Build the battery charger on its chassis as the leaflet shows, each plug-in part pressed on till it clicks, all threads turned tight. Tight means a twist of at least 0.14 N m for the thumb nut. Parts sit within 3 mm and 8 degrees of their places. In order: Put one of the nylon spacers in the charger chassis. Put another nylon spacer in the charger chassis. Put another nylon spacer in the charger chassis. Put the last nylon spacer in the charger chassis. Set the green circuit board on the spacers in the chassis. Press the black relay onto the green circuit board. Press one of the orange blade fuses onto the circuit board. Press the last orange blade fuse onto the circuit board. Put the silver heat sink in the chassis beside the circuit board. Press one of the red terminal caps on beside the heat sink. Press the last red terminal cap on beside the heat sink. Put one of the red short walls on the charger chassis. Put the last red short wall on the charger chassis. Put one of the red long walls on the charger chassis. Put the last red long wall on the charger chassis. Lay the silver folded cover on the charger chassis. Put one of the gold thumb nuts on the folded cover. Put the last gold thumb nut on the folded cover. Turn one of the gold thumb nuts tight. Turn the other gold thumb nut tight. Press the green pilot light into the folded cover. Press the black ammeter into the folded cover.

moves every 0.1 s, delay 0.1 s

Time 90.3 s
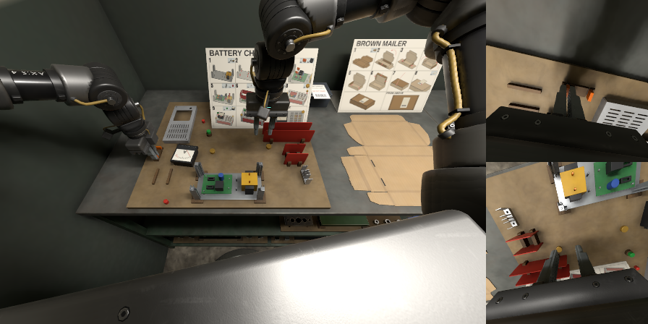C554 R516599345500600500400500499033e574509332 L416630345500600500500500600005e385531301 E489555

L500496500
L501480500
L503462497
L512455488e501469490
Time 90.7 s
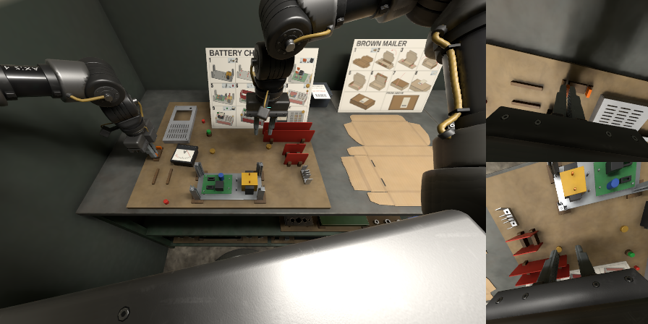C554 R516599345500600500400500499033e574509332 L417621344500600501500499600005e384527299 E489555

L523460476e503470490
L536476468
L544490465
L549499466
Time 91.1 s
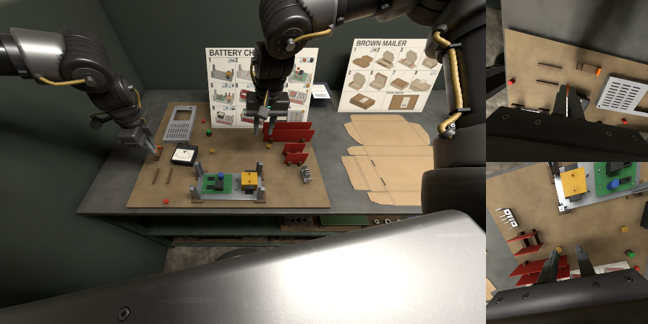C554 R516598346500600500400500499033e574508332 L429612334500600501500499600005e386518297 E489555

L552501469
L554501471e533496517
L555500472e538494517
L556500473
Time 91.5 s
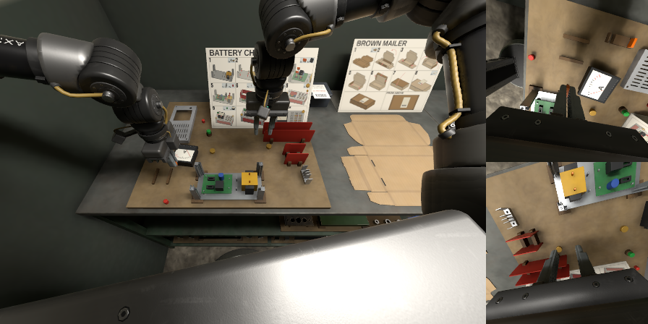C554 R516598345500600500400500499033e574508332 L453612321500600501500499600005e398516303 E489555

L555502474
L549508477
L542514480
L526517487
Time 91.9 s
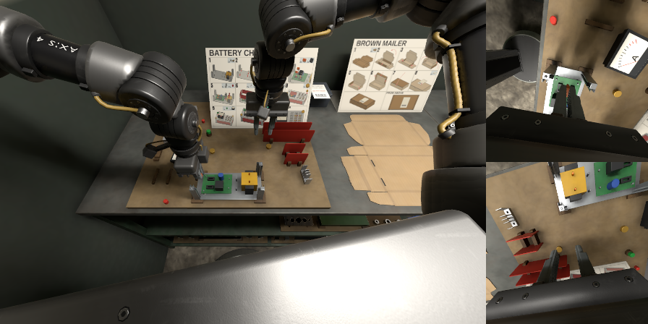C554 R516598345500600500400500499033e573509332 L472616312500600500500500600005e415518310 E489555

L511516495
L501511499
hold
hold
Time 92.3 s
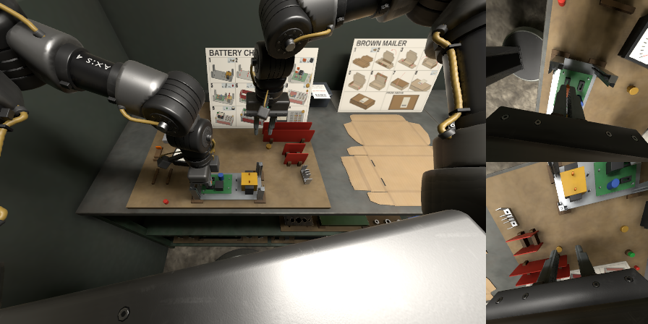C554 R516598345500600500400500499033e574508332 L473620311500600500500500600005e419522312 E489555

hold
hold
hold
hold
hold
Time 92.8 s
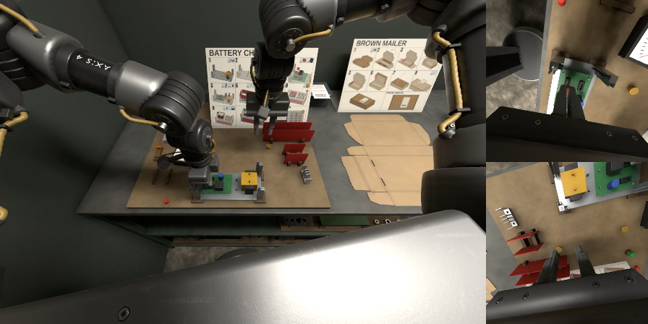C554 R516598345500600500400500499033e574509332 L473619311500600500500500600005e419522312 E489555

hold
hold
hold
L499504500
L499508500500499501500
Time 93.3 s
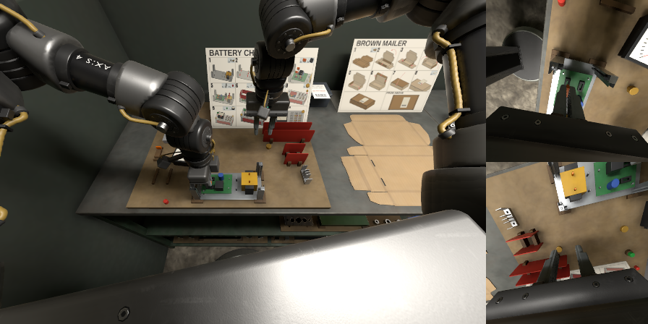C554 R516598345500600500400500499033e574509332 L473620311500600500500500600005e419522312 E489555

L500509500
L500508500
L500507500
L500507500
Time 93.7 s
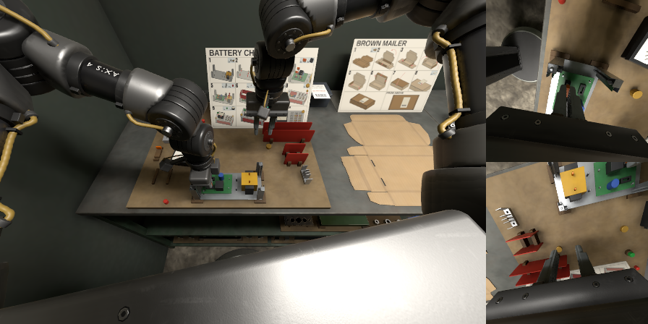C554 R516598346500600500400500499033e573509332 L473623311500600500499500600005e419525313 E489555

L500508500
L500509500e502504502
L499510500e501506502
L499510500e501506502
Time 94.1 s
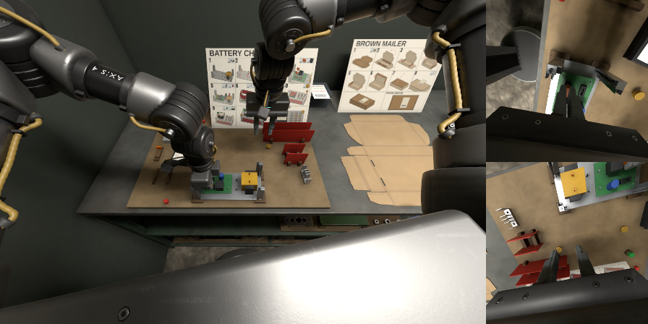C554 R516599346500600500400500499033e573509333 L473625311500600500499500600005e420526314 E489555

hold
hold
hold
L499504500
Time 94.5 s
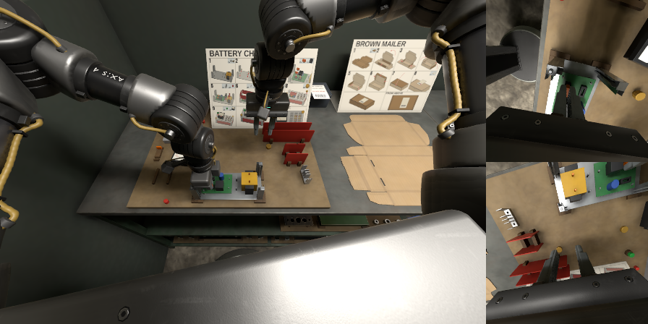C554 R516599346500600500400500499033e573509333 L473625312500600501499499600005e420526314 E489555

L499501500499501500510
L499501500499501500508
hold
hold
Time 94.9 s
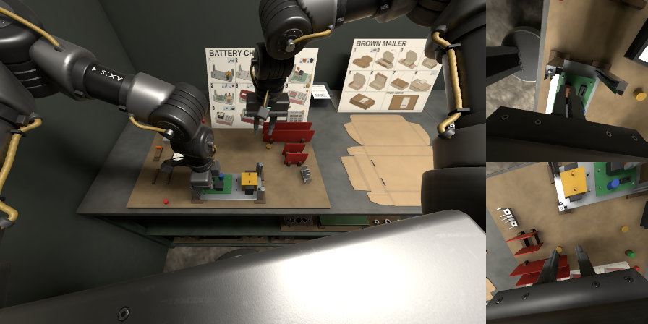C554 R516599345500600500400500499033e574509332 L473625311500600500500500600013e420526313 E489555

L500496500
L500479500
L497462502
L486458511
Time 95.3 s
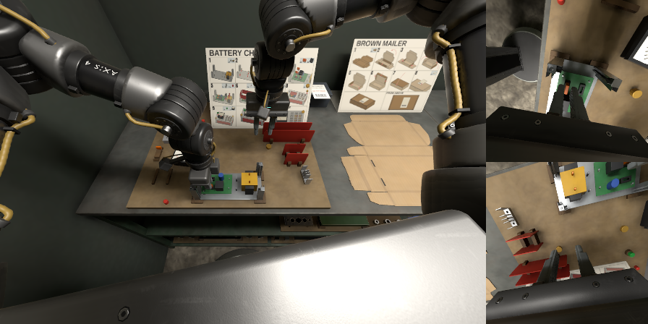C554 R516599345500600500400500499033e573509332 L472615312500600500500500600013e418520311 E489555

L473465521500500500503
L462480530e467485484
L456492535
L454499537
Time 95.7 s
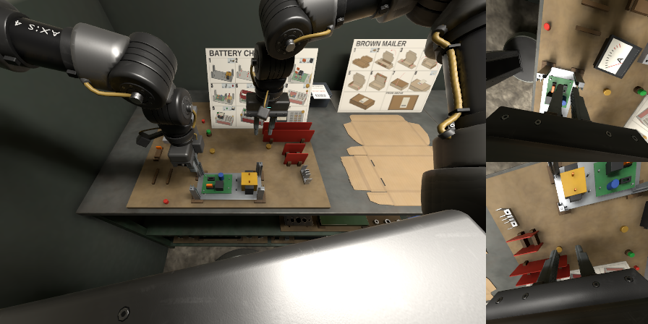C554 R516598345500600500400500499033e574509332 L459608323500600500500500600016e406513305 E489555

L454500537
L454500536
L453500536501499500503
L453501537e486503494
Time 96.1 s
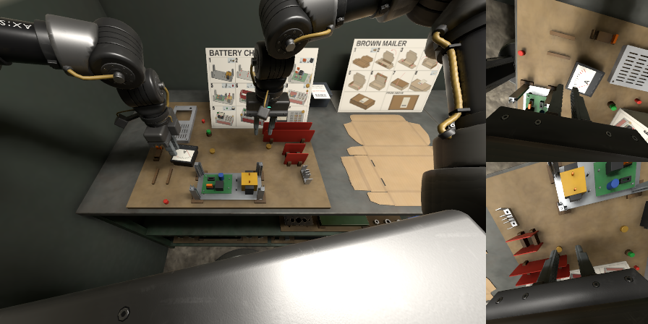C554 R516598345500600500400500499033e574509332 L438608339500600499499501600019e395516302 E489555

L453501538
L454503537
L457509535
L467524527
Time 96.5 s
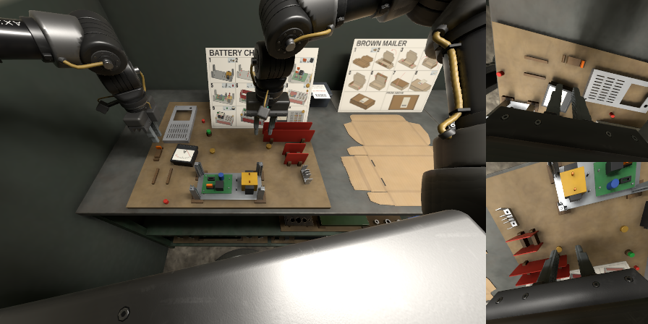C554 R516598345500600500400500499033e574508332 L420610353501600500499500600019e393518301 E489555

L479536518
L490535508
L497524503
L501511500
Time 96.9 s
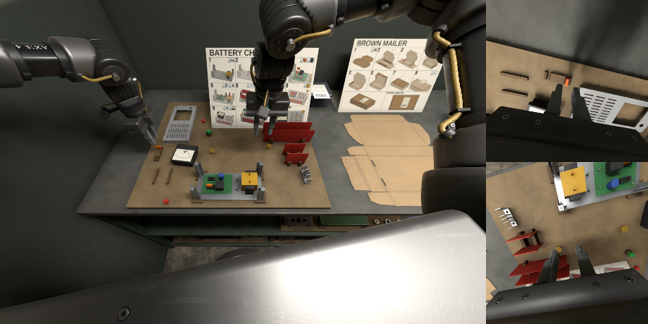C554 R516598345500600500400500499033e574508332 L416622356500600500499500600019e393527304 E489555

hold
L501500500
hold
hold
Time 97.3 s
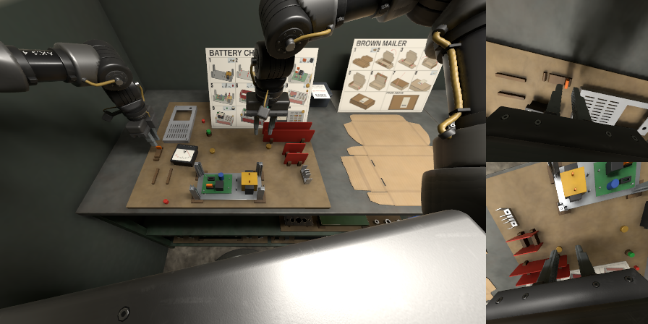C554 R516598345500600500400500499033e574508332 L416623357500600500499500600019e393528305 E489555

hold
hold
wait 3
L500510499
L500519499
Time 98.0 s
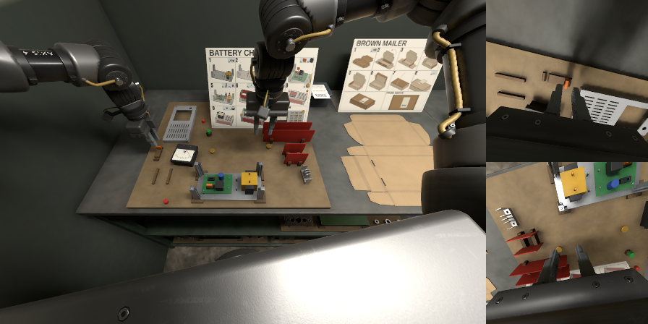C554 R516598345500600500400500499033e574508332 L416623357500600500499500600019e393529305 E489555

L500520499
L500515500e498513502
Le498509501
L500503499500500500481
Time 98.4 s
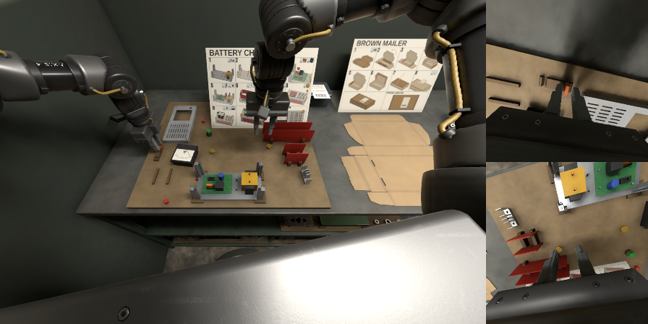C554 R516598345500600500400500499033e574508332 L416630356500600500499500600019e392534306 E489555

hold
hold
hold
L500496500
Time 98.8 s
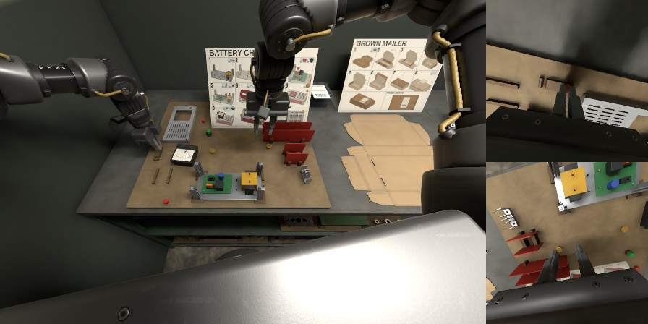C554 R516598345500600500400500499033e574508332 L416630356500600500499500600005e392534306 E489555

L500479500
L501460500
L504446497
L511444492
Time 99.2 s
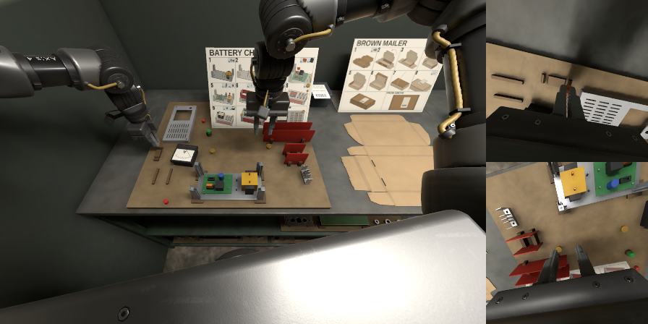C554 R516598345500600500400500499033e574508332 L417617356500600500499500600005e392526303 E489555

L525458483
L539476475e507480496
L548490469e509488500
L552496467e511493503
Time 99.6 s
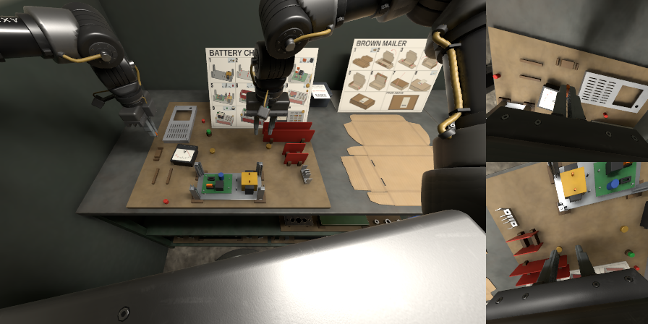C554 R516598345500600500400500499033e574508332 L428605349500600501499499600005e394517301 E489555

L552500465e515497506
L552501466e520497508
L552501466
L552500466
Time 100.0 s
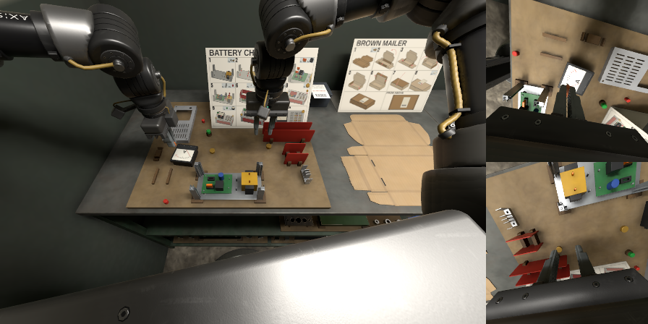C554 R516598345500600500400500499033e574508332 L451604334500600501499499600005e401515304 E489555

L552503466
L550508467
L538523475
L526537483
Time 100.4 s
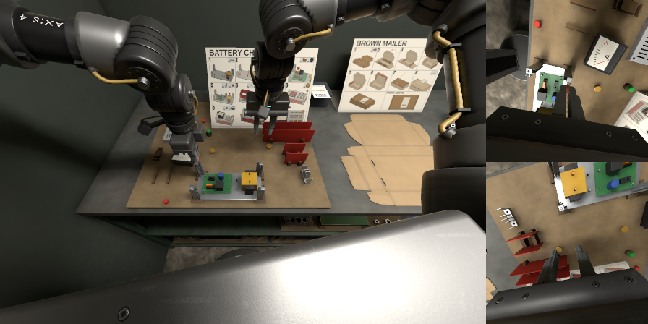C554 R516598346500600500400500499033e573508332 L470608321500600500499500600005e414518310 E489555

L512535492e514524512
L504525497e507516507
L500512500e502505502
Le500502500
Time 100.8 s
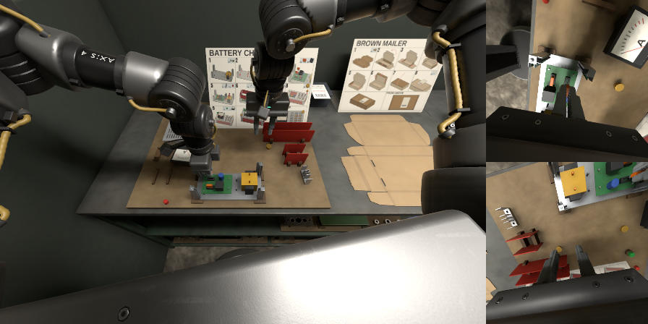C554 R516599345500600500400500499033e574509332 L473619319500600500499500600005e418525313 E489555

hold
R500499500
hold
hold
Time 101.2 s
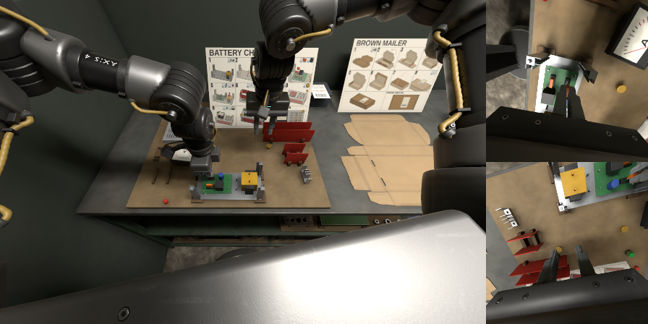C554 R516598345500600500400500499033e574508332 L473619319500600500499500600005e418525313 E489555

hold
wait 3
L500504499500501500500
L500508499500502500500
L500509499
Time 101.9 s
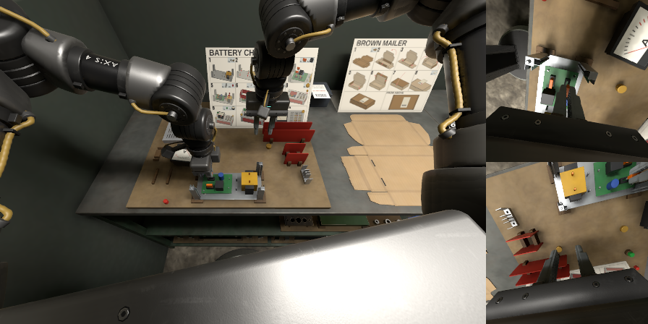C554 R516598345500600500400500499033e574508332 L473621319500600500501500600005e418526313 E489555

L500507500
L500507500
L500507500
L500508500
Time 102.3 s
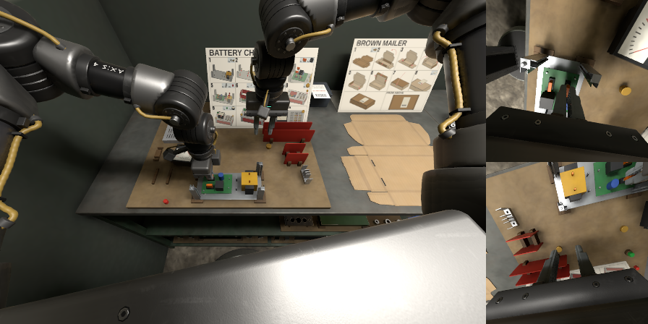C554 R516598346500600500400500499033e574508332 L473623319500600500501500600005e418528314 E489555

L500510500
L500511500
L500510500
hold
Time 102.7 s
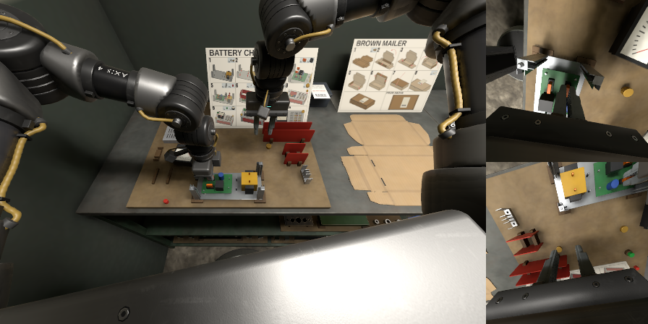C554 R516598346500600500400500499033e574508333 L473625320500600500501500600005e418529314 E489555

hold
hold
L500504500
L500501500499500500510
L500500500500500500508
